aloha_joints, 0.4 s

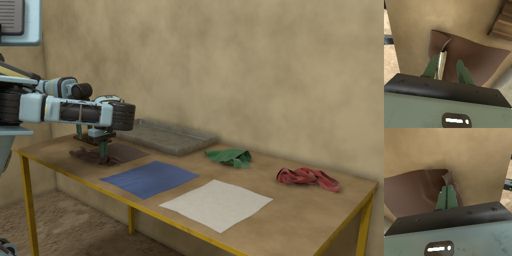R joints 106 36 -91 109 79 -86 -17, 462 -137 846, 1 0 -100, -100 -1 -1, 2. L joints 111 19 -88 96 85 -90 -12, 484 35 894, 0 -1 -100, 100 2 0, 44. Torso joints 405. Base. Camera -407 -1411 1366, 73 64 -26, 66 -75 1
[1.931, 0.323, -1.540, 1.670, 1.475, -1.571, -0.204, 0.40, 1.848, 0.621, -1.590, 1.898, 1.375, -1.499, -0.297, 0.02, 0.405, 0.000, 0.000, 0.000]

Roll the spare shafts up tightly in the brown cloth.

[1.912, 0.294, -1.550, 1.710, 1.454, -1.565, -0.139, 0.48, 1.848, 0.621, -1.590, 1.898, 1.375, -1.499, -0.297, 0.00, 0.405, 0.000, 0.000, 0.000]
